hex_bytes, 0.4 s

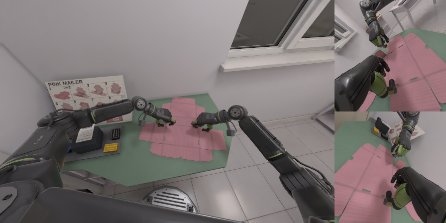R 186 556 349, -12 99 4, -94 -13 32, 14, tips 17 26 106, 17 68 108, 7 44 74, -10 40 66, -22 39 60. L -4 554 372, 14 99 2, -99 14 -3, 14, tips 18 -26 107, 17 -68 108, 6 -43 75, -10 -40 66, -22 -39 59. Base. Head 9 49. Camera 1404, 0 75 66, 100 0 0

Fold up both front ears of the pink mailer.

AFF5B68917FF8147F0DA0800800800800800800800800800800800800800800800B0CA3088F7F77EF7F9DA6800800800800800800800800800800800800800800800800800800800800
